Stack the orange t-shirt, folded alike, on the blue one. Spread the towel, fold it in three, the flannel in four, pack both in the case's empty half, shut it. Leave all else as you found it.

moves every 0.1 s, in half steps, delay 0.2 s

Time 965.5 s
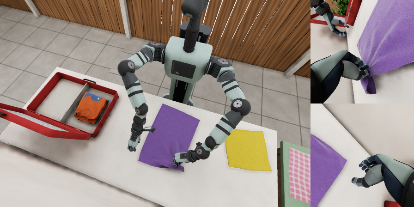C561 R477748316500600500455500411036t513515605i518564605m503564606r490564602e470665395 L540758294489595471598505481001t512472605i518459605m503458605r489460603e612679346

hold
L501488504496500501500
L500476506493500502500
L503466509491500501500
L506464515493500502500
L506468519493498502500
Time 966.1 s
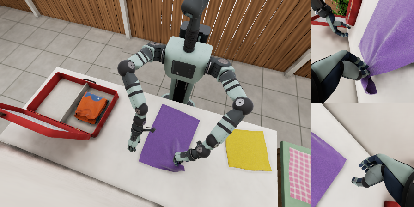C561 R477748316500600500455500411036t513515605i518564605m503564606r490564602e470665395 L541754295489594467598505481001t512472605i518459605m503458605r489460603e614676347

L507478523
L508486526498500499500
L508492528
L507498523
L506500519
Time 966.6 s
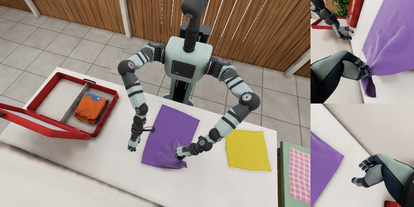C561 R477748316500600500455500411036t513515605i518564605m503564606r490564602e470665395 L542748300488593464598505481001t512472605i518459605m503458605r489460603e620670349

L504500512
hold
hold
hold
hold
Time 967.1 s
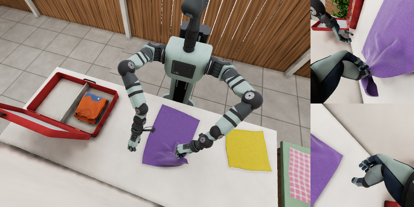C561 R477748316500600500455500411036t513515605i518564605m503564606r490564602e470665395 L543748303488593464598505481001t512472605i518459605m503458605r489460603e622669350

hold
L495506490506500500500
L491512476513500498500
L488520466523502495500
L488526466527502494500
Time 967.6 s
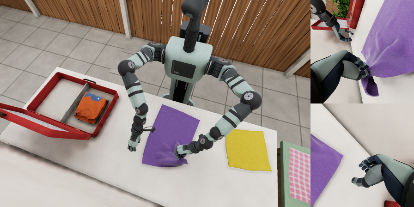C561 R478748316500600500455500411036t513515605i518564605m503564606r490564602e470665395 L543749300489594468598505481001t512472605i518459605m503458605r489460603e619671349

L491534478529502495500
L494538492532500494500
L498540506529500495500
L501540515525500496500
L507532523
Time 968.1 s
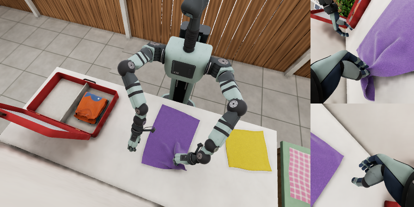C561 R477748316500600500455500411036t513515605i518564605m503564606r490564602e470665395 L541758296494600495598505481001t512472605i518458605m503458605r489460603e605682345

L512524534504500499500
L516516541
L516512546
L518510542500502500500
L515508537e530494504
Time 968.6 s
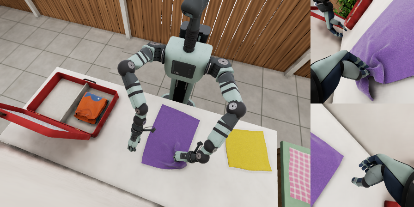C561 R477748316500600500455500411036t513515605i518564605m503564606r490564602e470665396 L543764305495600501598505482001t512472605i518458605m503458605r489460603e610683345

L513506530
L509502522
hold
hold
L501502503
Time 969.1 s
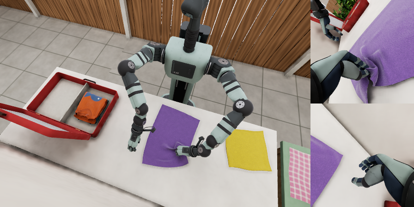C561 R477748316500600500455500411036t513515605i518564605m503564606r490564602e470665396 L546765311494600501598506481001t512472605i518458605m503458605r489460603e616681346

hold
hold
L500502494496500501500
L499502485494498500500
L495504477489498501500
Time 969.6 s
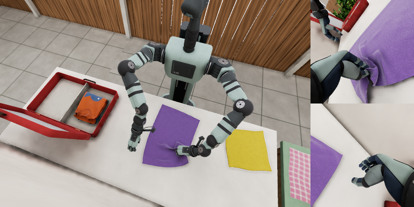C561 R477748316500600500455500411036t513515605i518564605m503564606r490564602e470665395 L546765311494600500598505481001t512472605i518458605m503458605r489460603e616681346

L494504473489500503500
L495504471489500503500
L496504469491500501500
L496504469
L494502468
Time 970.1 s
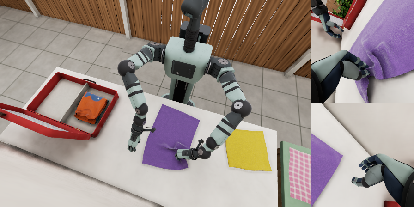C561 R477748316500600500455500411036t513515605i518564605m503564606r490564602e470665395 L545766303493599491598505481001t512472605i518458605m503458605r489460603e613683345

L492502466
L494502468
L496502469
L496502473
L498502480
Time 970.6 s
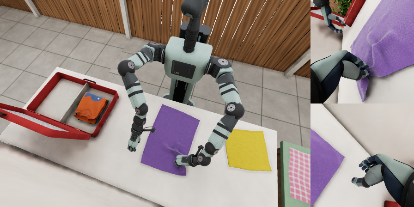C561 R477748316500600500455500411036t513515605i518564605m503564606r490564602e470665396 L544766294493599491598505481001t512472605i518458605m503458605r489460603e606688344

L497500489
L500500494
hold
hold
hold
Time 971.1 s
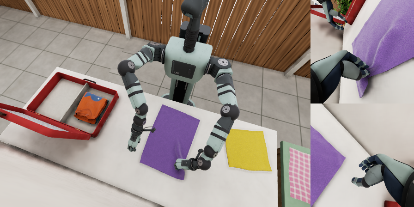C561 R477748316500600500455500411036t513515605i518564605m503564606r490564602e470665396 L543767290493599491598505481001t512472605i518458605m503458605r489460603e603690344

hold
L497500503t503481493i498511495m501503498r500499500
Lt502494497i500498500m500493500r500490501
L495500503t501509500i501480502m500481501r499482501
L495500503t501515500i502478500m500479500r501478499
L495500503t500517501i502479499m500482500
L495502503t500510500i500490498m500492499r501490498
L495502503m500497500
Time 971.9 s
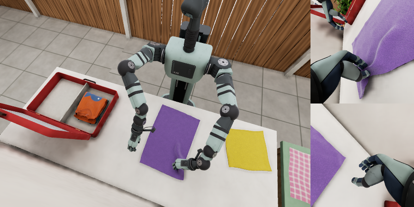C561 R477748316500600500455500411036t513515605i518564605m503564606r490564602e470665396 L542766291493599491598505481028t513480605i517441606m503440605r489441603e602690344

L496500505r500498500
L496500505i500501500
L495500503
L495502503t500499500
L495500503
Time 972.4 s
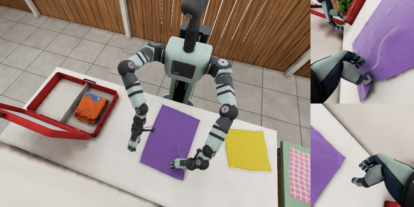C561 R477748316500600500455500411036t513515605i518564605m503564606r490564602e470665396 L541766291493599491598505481040t513487604i517435605m503434605r489434602e601691344

L495500503
L495500503
hold
hold
hold
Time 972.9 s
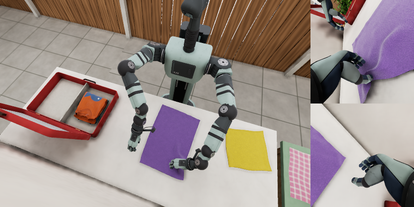C561 R477748316500600500455500411036t513515605i518564605m503564606r490564602e470665396 L540766291493599491598505481039t513486604i518435605m503434605r489434602e600691345

L501484503502494501500
L500466500504486501500
L500454500504478499500
L502454501504474499500
L503460499504472499500
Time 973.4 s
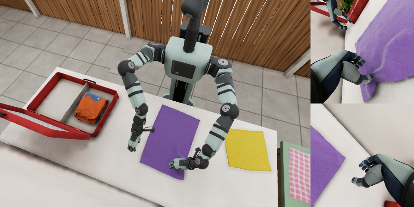C561 R477748316500600500455500411036t513515605i518564605m503564606r490564602e470665396 L540761291494600492599505490039t513486604i518435605m503434605r489434602e603686345

L503468497504468499500
L503474499506466500500
L503476499506466500500e518482504
L504478499505466497500e516486503
L504480499503466497500
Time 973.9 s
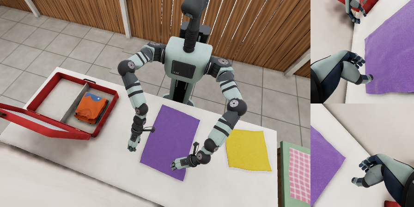C561 R477748316500600500455500411036t513515605i518564605m503564606r490564602e470665396 L540752290496600496598505519039t513486604i518435605m503434605r489434602e608679346

L504484499503464499500
L504488499504462499500
L506492500505464497500
L506494500503468497500
L504498499501474498500
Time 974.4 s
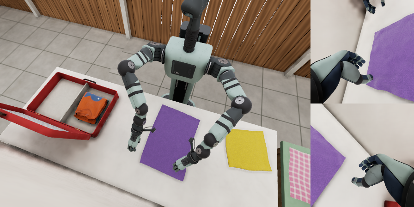C561 R477748316500600500455500411036t513515605i518564605m503564606r490564602e470665395 L542748289499600499587502550039t513486604i518435605m503434605r489434602e611675347

L502498501501480498500
L502500501
L501500503500498500500
hold
hold
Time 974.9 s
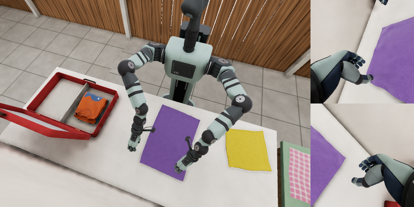C561 R477748316500600500455500411036t513515605i518564605m503564606r490564602e470665395 L542748289500600500579500561039t513486604i518435605m503434605r489434602e611674347

R512506489500498500500t500499500i500501500m500501500r500501500 L500506494500490500500
R525512475497496501500t500498500r500502500 L503512486499480502500
R538522462497492501500 L503522480499472502500
R541528459497492501500t500499500i500501500 L505528479497468501500
R540536463497492501500 L503534480497468501500
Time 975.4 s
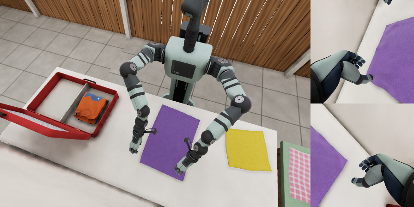C561 R482750311500600499457499410038t513514605i518564605m503565606r490565602e474668392 L543750286499600500571501571039t513486604i518435605m503434605r489434602e610675346

R534540467496494501500 L503538484497470503500
R527542477496494501500 L503544486497474503500
R522546484497492501500 L501548490497476501500
R514548490497494501500 L502550494497480501500
R509550492497496501500 L501548496496484501500
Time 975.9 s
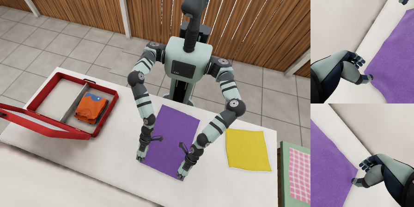C561 R490760303499600497463497407039t513514605i518565605m503565606r490566602e482677386 L543760281498600497550503586039t513486604i518435605m503434605r489434602e605682345

R508542496497496501500 L501542498497490501500
R504532499 L500532500498492499500
R499516502 L501516503
R499508504498500499500
hold
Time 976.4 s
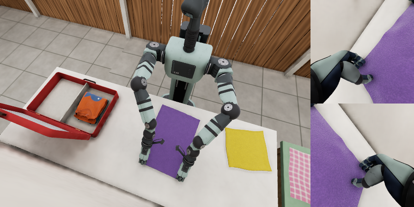C561 R492768302498600495466495406039t512513605i518565605m503565605r490566602e485684384 L544769280498600495542505591038t512486604i518435605m503434605r489434602e602687345

R499510502 Lt501501500
Rt500502500i500498500m500498500r500498500 Lt501499500i500501500m500502500r500502500
R501510504t500506500i500495500m500495500r500495500 L501506503t500496500i500504500m500505500r500505500
R502510507m500495500 L503506505r500505500
R501510509i500495500m500494500r500495500 L502506507t500496500i500504500m500505500r500505500e513510500
R501510509t501505500i500495500m500494500r500495500 L502508507t500496500i500504500m500505500r500505500e511510499
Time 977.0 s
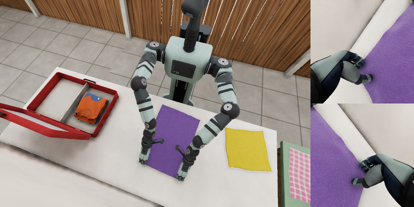C561 R492768302498600495466494406034t512515605i518561605m503561606r490562602e484684384 L544769281498600495542505591033t512484604i518438605m503438605r489438602e602687345

R501510509t501505500i500495500m500494500r500495500 L503506505m500505500r500505500e504502499
R501510509t501505500i500495500m500494500r500495500 L504506506t501497500i500503500m500505500r500505500
R499510508t501505500i500495500m500494500r500495500 L504506508t501497500i500504500m500505500r500505500
R501510509t501505500i500495500m500494500r500495500 L504506508t501497500m500505500r500505500
R501510509t501505500i500495500m500494500r500495500 L504506508t501497501i500503501m500505500r500505500
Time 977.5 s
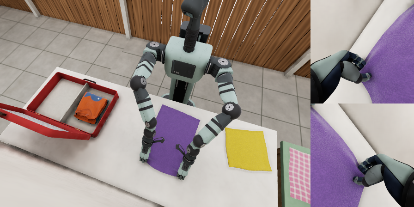C561 R492768303498600494466494406021t512520605i518554605m503553606r490555602e484683384 L544769282498600495542505591023t512479604i517443605m503445605r489445602e604688344

R501510509t501505500i500494500m500494500r500495500 L502506507i500504501m500505500r500505500
R501510509t501505500i500494500m500494500r500495500 L504506508t500497500i500504500m500506499r500505500
R501510509t501505500i500494500m500494500r500495500 L504508508t500495500i500507500m500506500r500506500
R501510509t501506500i500494500m500493499r500495500 L504508508t500495500i500507500m500506500r500506500
R503510511t500507500i500493499m500493499r500495500 L504506508m500506500r500506500
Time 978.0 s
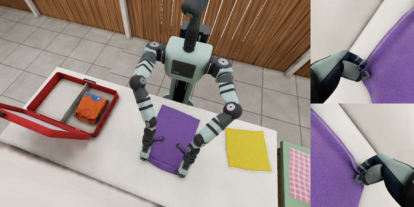C561 R493768305498600494466494406009t512525605i518547606m503546606r490547602e483682385 L545769283498600495542505591012t513474604i517449605m503451605r489452602e605687344

Rt500507500i500492498m500498499r500495500 Lt500495500i500507499m500507499r500506500
Rt500507498i500495498m501496498r500494500 Lt500494500i500508499m500507499r500506500
Rt501516495i499490496m501492496 L503508505t500495500m501508499
Rt502523491i498487494m501489495 Lt500493498i500506498m501504498
Rt502525490i498487494m501489495 Lt501484495i499511496m501507496
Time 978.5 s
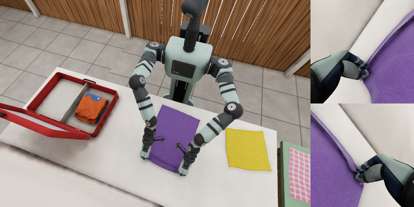C561 R493768305498600494466494406004t513527606i518542605m503545607r490540603e482681385 L545768284498600495542506591006t513473606i518454607m503456607r489460603e606687344

Lt502476491i499515494m501509495
Lt502474490i498516494m501510495
hold
hold
R502500507 L502496507
R504486512500502500500 L503484509500502500500
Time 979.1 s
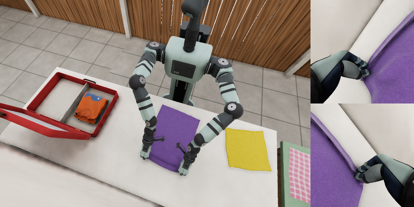C561 R493768305498600494466494406002t513528605i518540605m504544607r490539603e482681385 L545768284498600495542506591003t514473606i521456606m504457606r489461603e606687344

R505470516497504501500 L506468513497500501500m500510495
R506456521 L507456517495500503500
R509454524495504503500e487466513 L508454520495500503500
R510460527495504503500 L508460522495500503500
R511462529495504503500 L509462524495500503500
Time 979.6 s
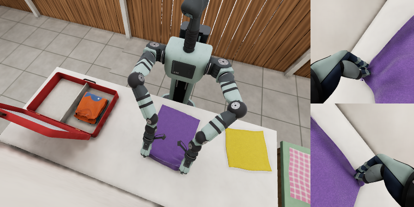C561 R494761308497600493464492407001t513528605i518540605m504542606r490539602e481674387 L547762286497600493542508590003t514473606i521456606m505457607r489461603e611681345

R511464535495504503500 L512464527495500503500
R516466541493504502500 L513466532492500504500
R515474543491504503500 L514472534491500503500
R515484543491504503500 L513484536491500503500
R517494544490502505500 L515494537490500505500
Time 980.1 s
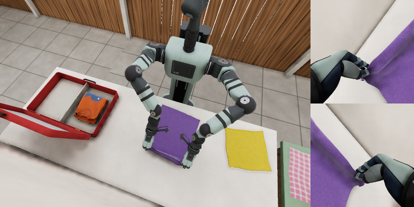C561 R497752317495599487461486409001t513528605i518540605m504542606r490539602e479666391 L549752293494599487541514590003t514473606i521456606m505457607r489461603e619675348

R518502546489502507500 L516504539489500507500
R519508551487504506500 L518506542487500506500e541512510
R519510551485504506500 L518510542485500506500
R518514548485502508500 L516512541485500506500
R516520546487500508500 L515520543485500506500t501474490
